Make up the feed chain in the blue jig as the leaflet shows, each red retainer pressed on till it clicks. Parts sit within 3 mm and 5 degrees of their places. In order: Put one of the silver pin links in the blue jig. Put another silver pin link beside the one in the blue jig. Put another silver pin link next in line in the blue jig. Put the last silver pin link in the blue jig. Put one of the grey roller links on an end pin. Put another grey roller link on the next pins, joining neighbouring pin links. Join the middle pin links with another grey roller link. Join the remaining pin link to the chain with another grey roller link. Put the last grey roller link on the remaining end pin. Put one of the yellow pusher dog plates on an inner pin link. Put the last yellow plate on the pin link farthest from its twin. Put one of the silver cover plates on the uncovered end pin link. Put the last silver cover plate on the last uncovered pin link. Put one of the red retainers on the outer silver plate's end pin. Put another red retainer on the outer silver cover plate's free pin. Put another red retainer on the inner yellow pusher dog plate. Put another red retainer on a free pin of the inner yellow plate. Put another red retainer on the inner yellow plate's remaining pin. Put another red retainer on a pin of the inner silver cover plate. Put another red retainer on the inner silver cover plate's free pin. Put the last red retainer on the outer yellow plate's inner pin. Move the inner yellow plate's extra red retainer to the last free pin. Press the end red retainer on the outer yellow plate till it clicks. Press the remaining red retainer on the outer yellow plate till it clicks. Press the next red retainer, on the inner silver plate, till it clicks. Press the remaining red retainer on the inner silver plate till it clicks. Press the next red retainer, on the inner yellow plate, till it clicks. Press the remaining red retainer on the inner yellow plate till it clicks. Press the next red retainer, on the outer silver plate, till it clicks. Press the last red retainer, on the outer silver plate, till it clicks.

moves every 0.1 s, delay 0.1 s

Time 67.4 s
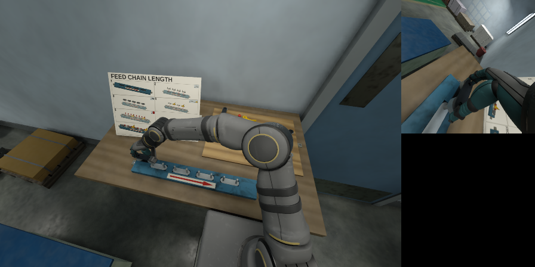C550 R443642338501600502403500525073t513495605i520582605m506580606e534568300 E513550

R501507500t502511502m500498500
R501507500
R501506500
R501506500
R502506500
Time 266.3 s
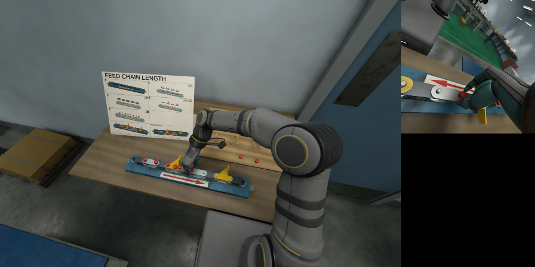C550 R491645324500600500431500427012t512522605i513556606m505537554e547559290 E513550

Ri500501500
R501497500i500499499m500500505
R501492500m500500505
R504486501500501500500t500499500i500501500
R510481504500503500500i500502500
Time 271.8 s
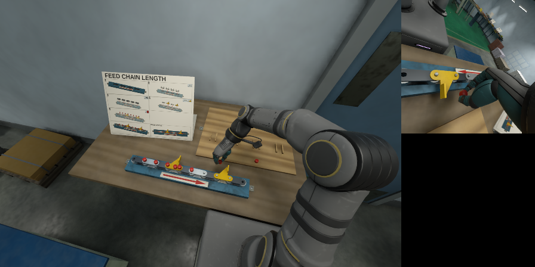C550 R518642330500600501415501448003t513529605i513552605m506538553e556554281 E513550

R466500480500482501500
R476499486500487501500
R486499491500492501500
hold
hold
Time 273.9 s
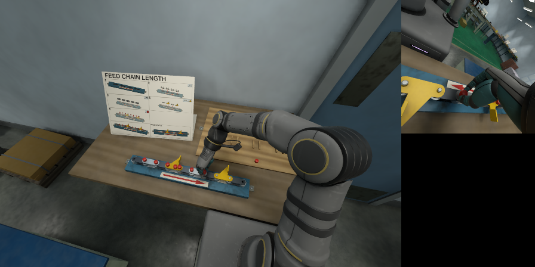C550 R504645321500600500432500427003t513529604i513552605m506538553e552556285 E513550

hold
hold
R501503501
R501504501
hold
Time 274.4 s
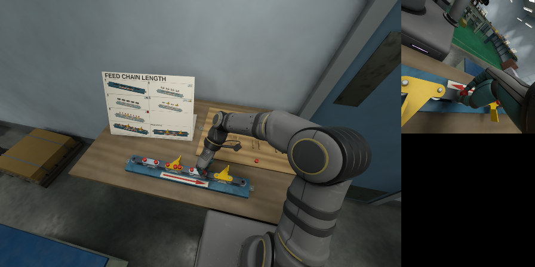C550 R503646321500600500432500427003t513529604i513552605m506538553e551557285 E513550

Rt501506498i501494498
Rt500502500i500498500
R501500500t500499500i500501500
Rt500498500i500501500
R501500500t500498500i500502500
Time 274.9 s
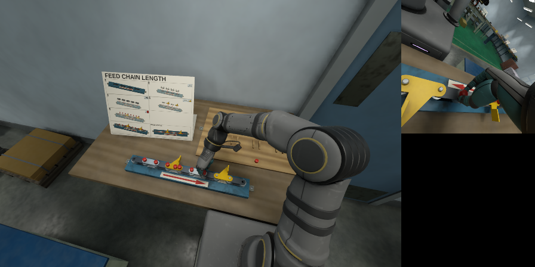C550 R503647321500600500432500427005t513527605i513553605m506538553e551557286 E513550

Rt500497500i500503500
Rt500494500i500506500m500500501
Ri500506500m500500503
Ri500503500m500500505
R501496500i500499500m500500505
R501491500m500500505
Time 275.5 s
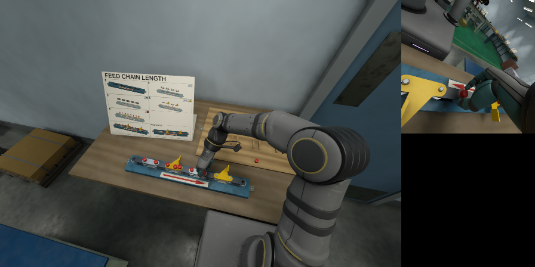C550 R504646321500600500432500427014t512521605i513559605m506537557e552556285 E513550

R505485502500502500500t500498500i500501500m499499504
R511481504500505500500m499500502
R523483508500511500500m500500501
R537489511500518500500m500500501
R551495516500526500500
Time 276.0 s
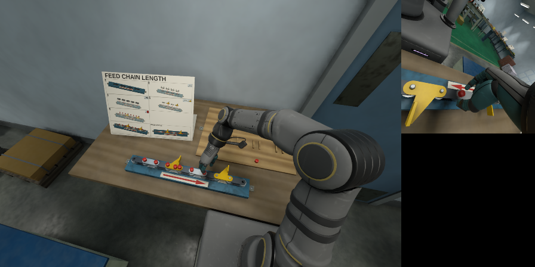C550 R509640323500600500426500433016t512520605i513560605m505537561e552554281 E513550

R561499519500531500500
R566500521499533500500
R568500521499534500500
R568501521500535500500
R569504521500535499500
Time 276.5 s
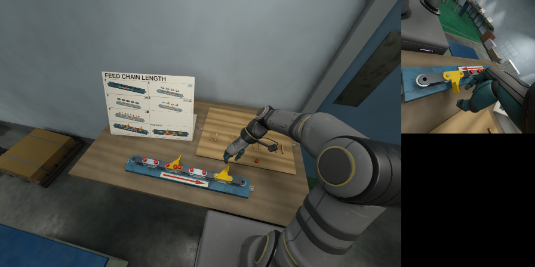C550 R534639331499600500404499472016t512520605i513560605m505537562e558552275 E513550

R566511521500533499500
R560522519500530500500
R549527516500525500500
R535526511500518500500
R521518507500511499500
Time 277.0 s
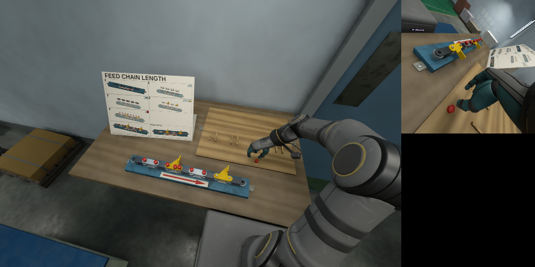C550 R559646339499600500401499516016t512520605i513560605m505537562e566555276 E513550

R510510503
hold
hold
hold
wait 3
R501502500
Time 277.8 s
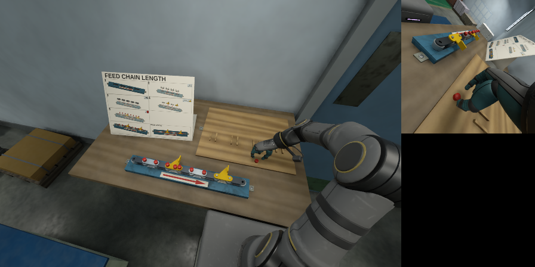C550 R563650340500600500403500522016t512520605i513560605m505537562e569556278 E513550

R501506499
R501511499
R500513499
R500512500
R500509500t501503500i500497500
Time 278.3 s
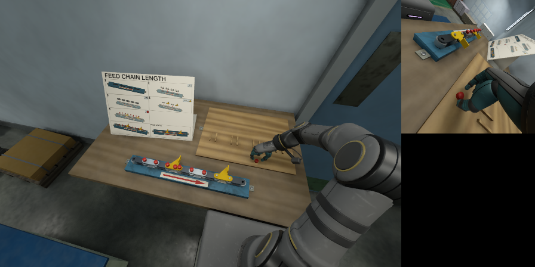C550 R563653340500600500403500522016t512520605i513560605m505537562e570557279 E513550

R500506500t501505500i500495500
Rt500505500i500495500
R500502500t500505500i500495500
Rt500504500i500495500
Rt500504500i500495500
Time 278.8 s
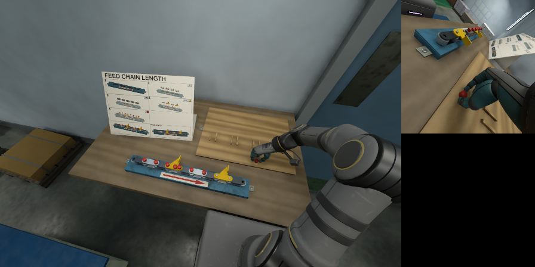C550 R563655340500600500403500522006t513526605i513553606m505537562e571559280 E513550

Rt500505500i501494500
Rt500503499i500496499
Rt500506498i501493497m500500498
Rt500508497i501491496m500500497
Rt501510497i502491497
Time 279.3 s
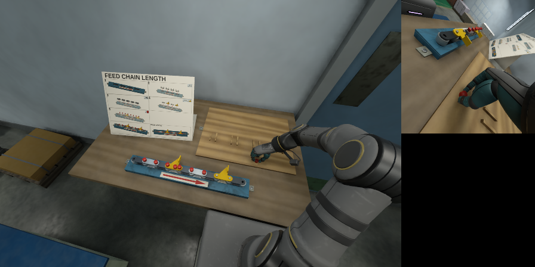C550 R563656340500600500403500522004t513527605i513551605m505537560e571559280 E513550

Ri501492498m500500497
hold
R498497499500499500500m500500497
R494493497500497500500
R486485493500493500500
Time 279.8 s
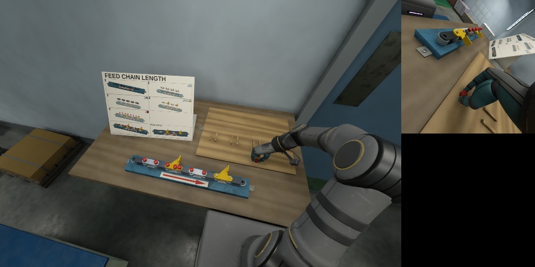C550 R562655340500600500402500522004t513528604i513551605m505537557e571558280 E513550

R476475489500488500500m500500498
R464467483500483500500
R454463479500478500500
R447466476500474501500m500500498
R443473474500472501500
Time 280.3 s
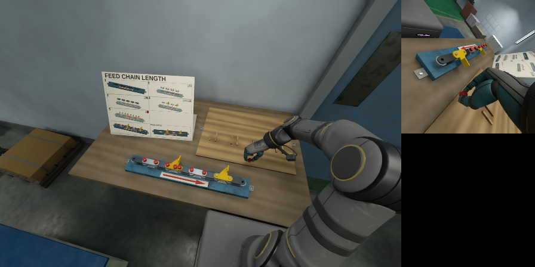C550 R547642333501600500400501497004t513528604i513551605m505537554e561552273 E513550

R443483473499472501500
R443491473499472500500
R446499475499473500500
R452505478500476500500
R462509483500481501500
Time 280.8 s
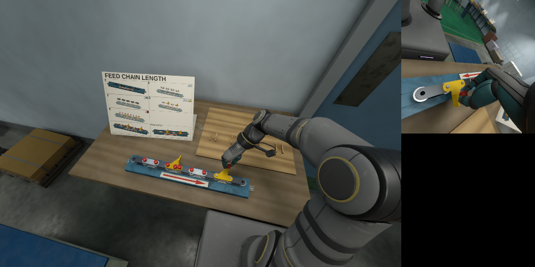C550 R525639323501600500408501460004t513528604i513551605m505537553e554550270 E513550

R474511488500487501500
R485509492500492501500
R493505496
hold
R500500500
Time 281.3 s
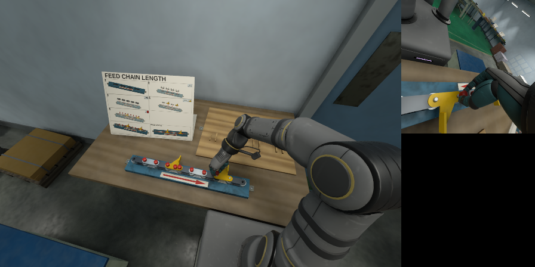C550 R516642318500600500415500447004t513528604i513551605m505537553e553550273 E513550

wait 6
R501500501
hold
hold
hold
R501500500
R502501500
R502502500
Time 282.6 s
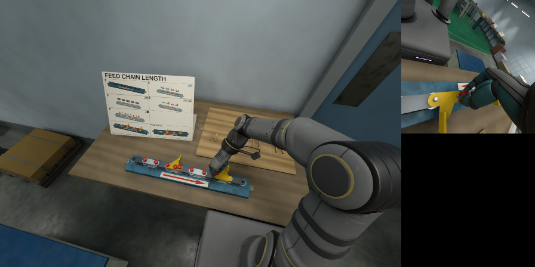C550 R516642319500600500415500447004t513528604i513551605m505537553e553550273 E513550

R502504500
R502505499
R501506499
R501505500
R501504500
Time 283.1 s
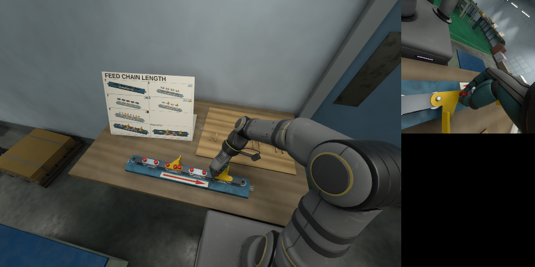C550 R517644318500600500415500447004t513528604i513551605m505537553e553550274 E513550

R501503500
hold
hold
hold
hold
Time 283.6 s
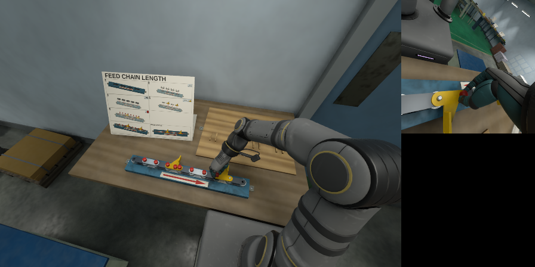C550 R516646318500600500415500447003t513528604i513551606m505537553e553552275 E513550

R501501501
R501502501
hold
Rt500506499i501493498
Rt500502499i500497499
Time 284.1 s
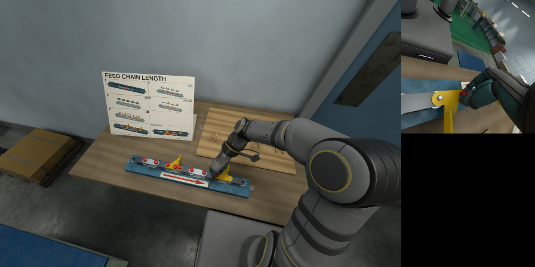C550 R516646318500600500415500447003t513528604i513551606m505537553e553552275 E513550

R501499500t500499500i500501500
Rt500499500i500501500
Rt500498500i500502500
Rt500497500i500502500
Rt500495500i500505500m500500501
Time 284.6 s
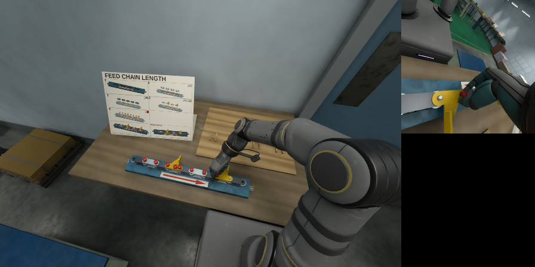C550 R516646318500600500415500447007t513526604i513554606m505537553e553552275 E513550

Ri500504500m500498503
Rm500499506
Rm500501506
R501498501t500499500m500500505
R501494501i500499500m500500504
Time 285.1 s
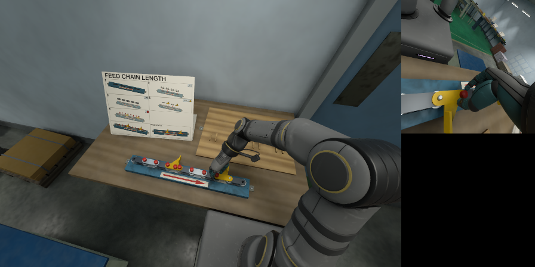C550 R517645318500600500415500447013t513522604i513558606m505537559e554551275 E513550

R498489503500501500500m500500502
R494484506499504500500m500501501
R486484513499509500500t500498500i500502499
R476489522500516500500m500500501
R466495531500522500500t500498500i500502500
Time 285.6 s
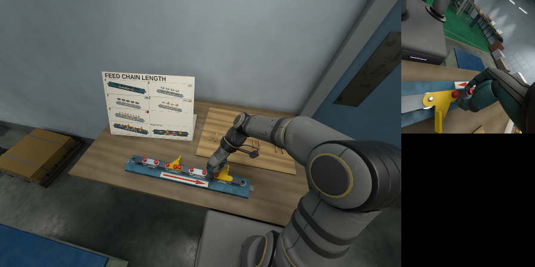C550 R513641321500600500412500452014t513520604i513558605m505537562e552551274 E513550

R457498538500528500500
R452499542500532501500
R451499542501535501500
R453499538501536501500
R456499533501536501500
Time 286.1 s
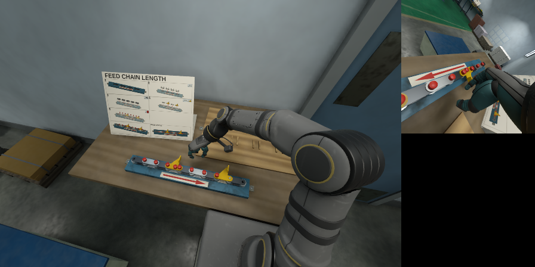C550 R496640337501600499400501493016t512519604i513560606m505536563e551553280 E513550

R460499527501536501500
R464499521501536501500
R470500513501537500500
R475500506501537500500
R480500499501536500500
